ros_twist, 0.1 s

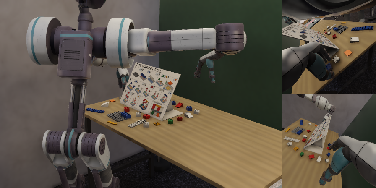R 425 -593 273, -10 8 -99, 78 63 -3, 119, tips 21 -14 152, 30 130 154, 6 130 155. L 790 -32 75, -2 -1 -100, 78 62 -2, 46, tips 21 -25 154, 30 -91 155, 6 -91 155. Base. Camera -1552 -538 826, 94 15 -32, 16 -99 0

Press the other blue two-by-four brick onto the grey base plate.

right_twist: {linear: {x: 0.000, y: 0.000, z: 0.000}, angular: {x: 0.00, y: 0.00, z: 0.00}}
right_gripper: {position: 0.119}
right_thumb: {thumb_x: 0.000, thumb_y: 0.000, thumb_z: 0.000}
right_index: {index_x: 0.000, index_y: 0.000, index_z: 0.000}
right_middle: {middle_x: 0.000, middle_y: 0.000, middle_z: 0.000}
left_twist: {linear: {x: 0.050, y: -0.144, z: -0.030}, angular: {x: 0.00, y: 0.00, z: 0.00}}
left_gripper: {position: 0.046}
left_thumb: {thumb_x: 0.000, thumb_y: 0.000, thumb_z: 0.000}
left_index: {index_x: 0.000, index_y: 0.000, index_z: 0.000}
left_middle: {middle_x: 0.000, middle_y: 0.000, middle_z: 0.000}
cmd_vel: {linear: {x: 0.000, y: 0.000}, angular: {z: 0.00}}
